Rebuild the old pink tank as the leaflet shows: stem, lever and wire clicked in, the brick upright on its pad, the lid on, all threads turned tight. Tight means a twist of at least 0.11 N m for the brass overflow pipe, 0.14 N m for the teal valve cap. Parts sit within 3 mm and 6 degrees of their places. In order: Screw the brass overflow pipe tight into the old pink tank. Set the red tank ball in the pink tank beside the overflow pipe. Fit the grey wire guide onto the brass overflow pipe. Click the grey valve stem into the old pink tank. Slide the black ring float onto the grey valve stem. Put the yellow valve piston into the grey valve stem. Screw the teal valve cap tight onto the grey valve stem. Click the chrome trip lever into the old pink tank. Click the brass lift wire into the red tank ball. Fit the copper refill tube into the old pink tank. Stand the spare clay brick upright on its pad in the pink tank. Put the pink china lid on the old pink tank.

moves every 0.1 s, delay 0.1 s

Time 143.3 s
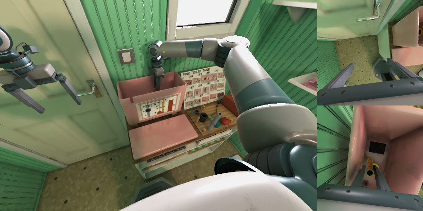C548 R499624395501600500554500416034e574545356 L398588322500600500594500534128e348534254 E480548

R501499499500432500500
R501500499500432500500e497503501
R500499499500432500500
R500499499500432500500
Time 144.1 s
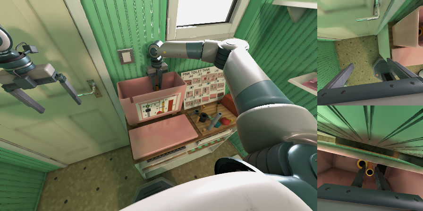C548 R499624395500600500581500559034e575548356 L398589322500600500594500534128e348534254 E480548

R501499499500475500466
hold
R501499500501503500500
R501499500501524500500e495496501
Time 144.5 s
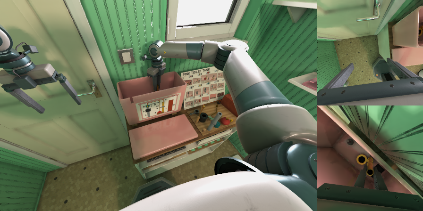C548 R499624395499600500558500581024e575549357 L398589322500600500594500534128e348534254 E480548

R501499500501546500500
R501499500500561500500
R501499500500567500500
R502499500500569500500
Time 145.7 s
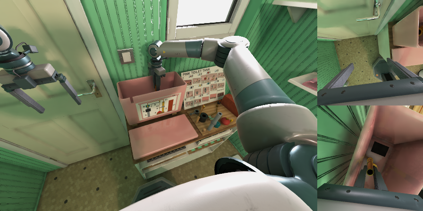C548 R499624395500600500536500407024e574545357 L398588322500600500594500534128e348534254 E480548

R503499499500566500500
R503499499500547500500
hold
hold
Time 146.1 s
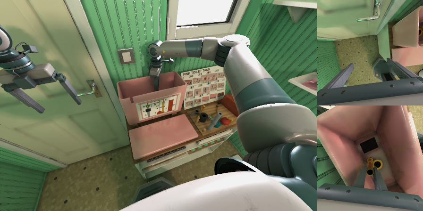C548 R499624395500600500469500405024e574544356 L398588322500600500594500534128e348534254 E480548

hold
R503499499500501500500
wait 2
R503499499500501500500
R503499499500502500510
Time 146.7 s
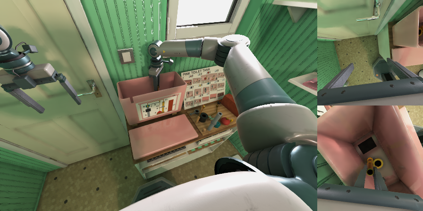C548 R499624395500600500465500406024e574544356 L398588322500600500594500534128e348534254 E480548

R503499499500501500500
R502499499500496500500
R500499499500476500500
R500500499500455500500e496502501
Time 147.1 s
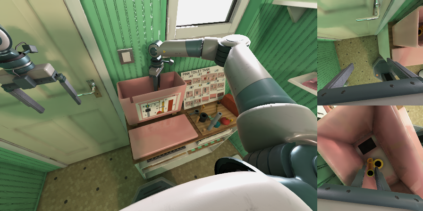C548 R499624395501600500467500406034e574544356 L398588322500600500594500534128e348534254 E480548

R500499499500439500500
R501499499500434500500
R501499499500432500500
R501499499500432500500
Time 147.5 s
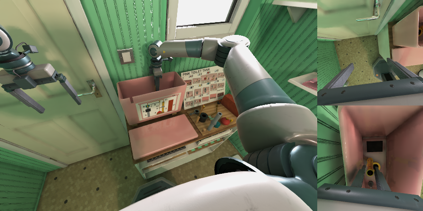C548 R499624395501600500536500407034e574545356 L398589322500600500594500534128e348534254 E480548

R501499499500432500500
R501499499500432500500e497503501
R500499499500432500500
R500499499500432500500
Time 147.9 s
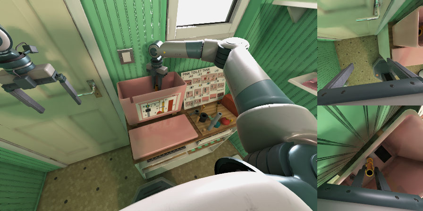C548 R499624395500600500593500462034e575547356 L398589322500600500594500534128e348534254 E480548

R500499499500432500500
R501499499500432500500
R501499499500432500500e496502501
R501499499500435500500
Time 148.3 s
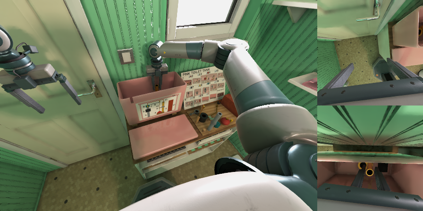C548 R499624395500600500591500542034e575548356 L398589322500600500594500534128e348534254 E480548

R500499499501453500500
R500499499501475500466
hold
R502499500500503500500
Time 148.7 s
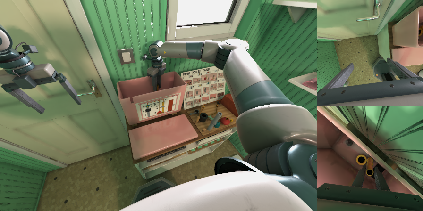C548 R499624395500600500559500581024e575548357 L398588322500600500594500534128e348534254 E480548

R501499500500524500500
R501499499500545500500
R501499499500561500500
R502499500500567500500e495498501
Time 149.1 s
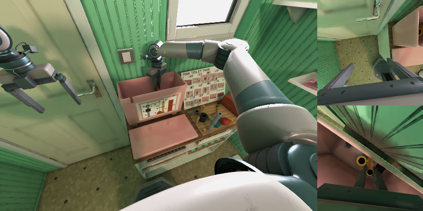C548 R499624395500600501581500559024e575548357 L398588322500600500594500534128e348534254 E480548

R502499500500568500500
R502499500500568500500
R502499500500568500500
R502499500500568500500e497498500
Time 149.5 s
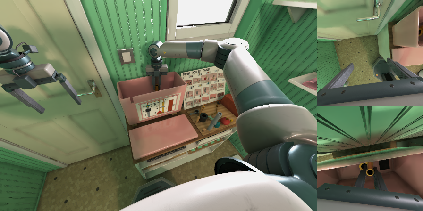C548 R499624395500600501598500481024e575547357 L398589322500600500594500534128e348534254 E480548

R502499500500568500500
R502499500500566500500
R502499499500557500500e497497500
R502499499500547500500
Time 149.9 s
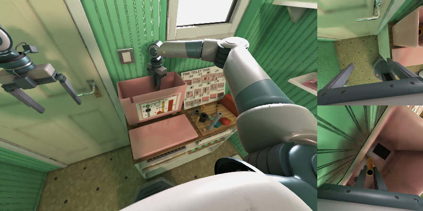C548 R499624395501600500556500417024e574546357 L398588322500600500594500534128e348534254 E480548

R502499499500539500500
R501499499500490500500
hold
R500499499
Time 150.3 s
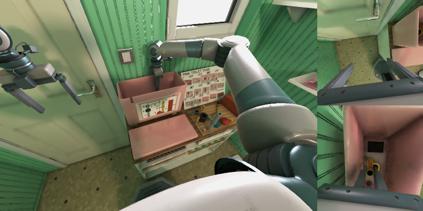C548 R499624395501600500533500406024e574546356 L398588322500600500594500534128e348534254 E480548

hold
hold
R500499499500499500512
hold
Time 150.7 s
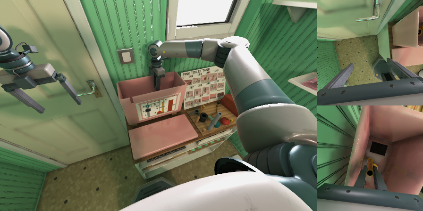C548 R499624395501600500545500411024e574546356 L398588322500600500594500534128e348534254 E480548

R500499499500500500500
hold
R501495498
R501484498
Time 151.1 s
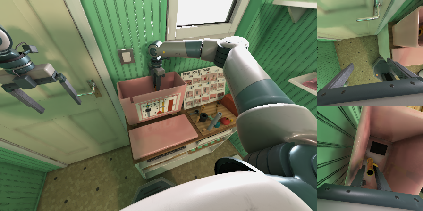C548 R499624395501600500545500411036e574546357 L398588322500600500594500534128e348534254 E480548

R501469499
R501451500
R502439499501500499500
R502435498
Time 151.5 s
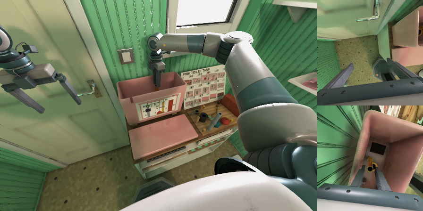C548 R499610395501600500545500411036e574539356 L398588322500600500594500534128e348534254 E480548

R508440496501501498500
R520452493
R536467489501501498496e527480490
R555483483501501498500e545490487
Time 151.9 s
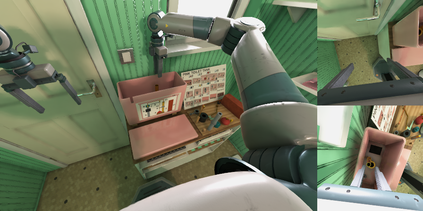C548 R504592394502600502544501410035e579530353 L398589322500600500594500534128e348534254 E480548

R568496478501501497500e557498483
R575506476e565507479
R576513475500501498500
R575517475500501498500
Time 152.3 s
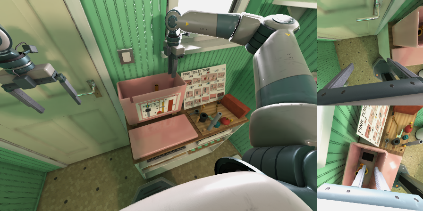C548 R528593386505600503544501410032e601530346 L397588322500600500594500534128e348534254 E480548

R574519475500501497500
R574519475500501497500
R574520476500501497500
R575520475500501498500
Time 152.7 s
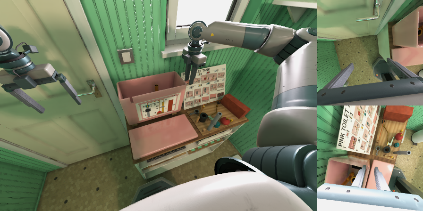C548 R554600378508600504543501409032e623537334 L397588322500600500594500534128e348534254 E480548

R575520475500501498500
R574519475500501498500
R574519475501501497500
R573519476501501497500
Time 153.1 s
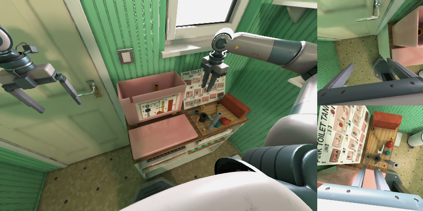C548 R576606371509599505542500409032e637543321 L397588322500600500594500534128e347534254 E480548

R573521475501501497500
R571525476500502497500
R568532477500502497500
R562541479501501497500
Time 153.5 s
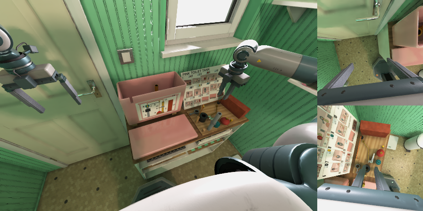C548 R604616363512599505540500408032e654553296 L397588322500600500594500534128e347534254 E480548

R555551481501501497500e517516456
R545560484501501497500e510514467
R534564488501501497500
R522563492502501497500
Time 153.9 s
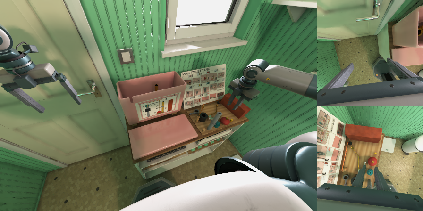C548 R620632358515599506539499408032e658557285 L397588322500600500594500534128e347534255 E480548

R514557494
R506543497
R502528498
R500513499
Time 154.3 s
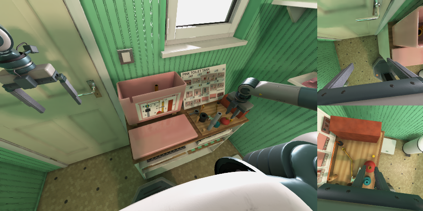C548 R625653356517598507538500408032e658558284 L397588322500600500594500534128e347534254 E480548

R500504498
hold
hold
hold
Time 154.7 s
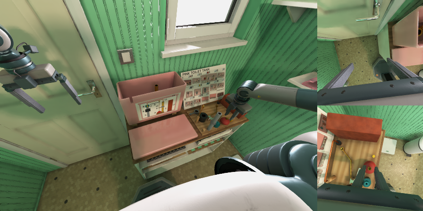C548 R625654356517598507538500408032e658558285 L397588322500600500594500534128e347534254 E480548

hold
R499499499
R498499499
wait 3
R499505499500501499500
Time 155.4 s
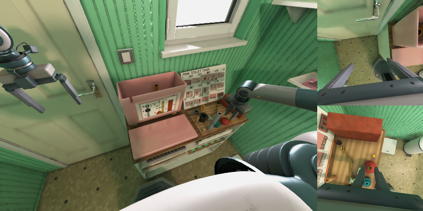C548 R625654356517598507538500408032e658558285 L397588322500600500594500534128e347534254 E480548

R499511499
R499515499500501499500
R499514499
R499509499
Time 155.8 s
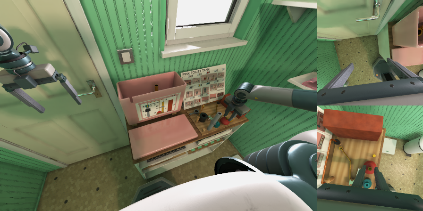C548 R624659356518598507537500407032e657558288 L397588322500600500594500534128e347534254 E480548

hold
hold
R499499499500500500468
hold
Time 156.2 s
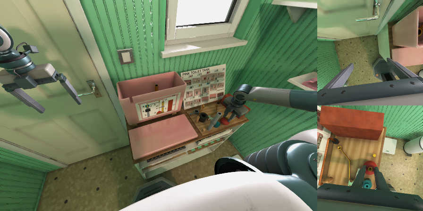C548 R624660356518598507537500407018e657558288 L397588322500600500594500534128e347534254 E480548

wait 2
R500498499
R500492499
R500484499
R499476499
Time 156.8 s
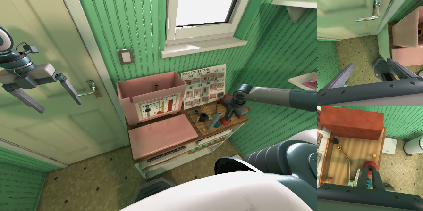C548 R624659356518598507537499407015e657558287 L397588322500600500594500534128e347534254 E480548

R499472498
R499475499
R500480499
R500488499
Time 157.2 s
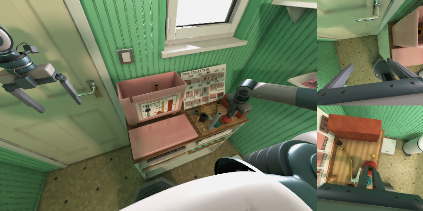C548 R624651356518598507537500407015e658558285 L397588322500600500594500534128e347534254 E480548

hold
hold
hold
R499488499
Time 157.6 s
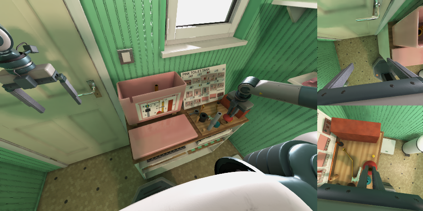C548 R624649356518598507537499407015e658558284 L397588322500600500594500534128e347534254 E480548

R499474499e501502495
R498456500501501500500e502503493
R495442500e501503495
R488433501
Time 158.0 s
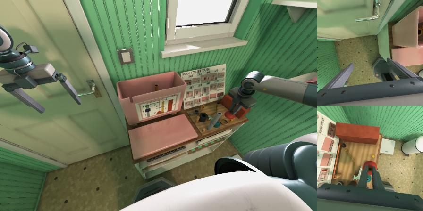C548 R624637356518598507537500407015e659558281 L397588322500600500594500534128e347534254 E480548

R480429503
R469431506
R458435508
R447444510
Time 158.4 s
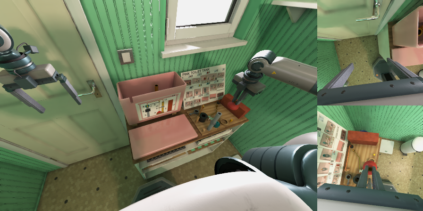C548 R615613358518598508536501407015e657556288 L397589322500600500594500534128e347534255 E480548

R439453511499501500500
R432463512
R428471513
R425476514e458471560
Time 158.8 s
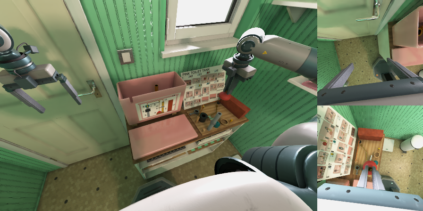C548 R593599363518598507536500407015e647547308 L397589322500600500594500534128e348534254 E480548

R425479514e452468558
R425480515
R425480514501501500500
R425481514
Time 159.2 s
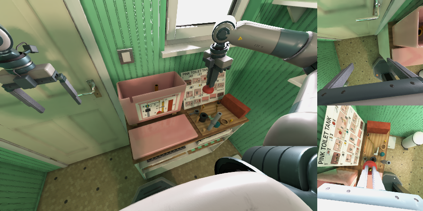C548 R567592368519598506535499406015e630536327 L397588322500600500594500534128e348534254 E480548

R425481514
R425481514
R425481514500500501500e433475535
R425481514e430467528
